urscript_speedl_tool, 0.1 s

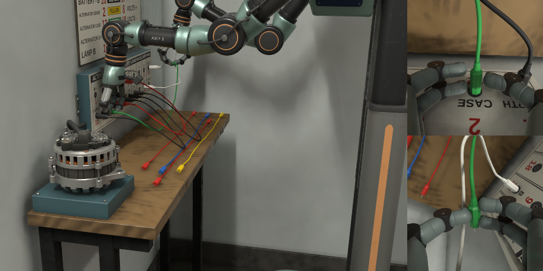R -109 288 1772, -22 97 5, -87 -18 -45, 6, tips 0 -12 130, 12 11 131, -12 11 131. L -265 371 1390, -14 99 3, -23 0 -97, 17, tips 0 18 130, 12 -17 130, -12 -17 130. Base. Camera 501, 0 30 95, 100 -1 0

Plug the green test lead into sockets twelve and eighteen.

speedl(in_tool([-0.009, -0.007, -0.026, 0.00, 0.00, 0.00]), a=5) # right
rq_move(255) # right
set_thumb([0.000, 0.000, 0.000]) # right
set_index([0.000, 0.000, 0.000]) # right
set_middle([0.000, 0.000, 0.000]) # right
speedl(in_tool([0.000, 0.000, 0.000, 0.00, 0.00, 0.00]), a=5) # left
rq_move(220) # left
set_thumb([0.000, 0.000, 0.000]) # left
set_index([0.000, 0.000, 0.000]) # left
set_middle([0.000, 0.000, 0.000]) # left
set_base([0.000, 0.000, 0.00])
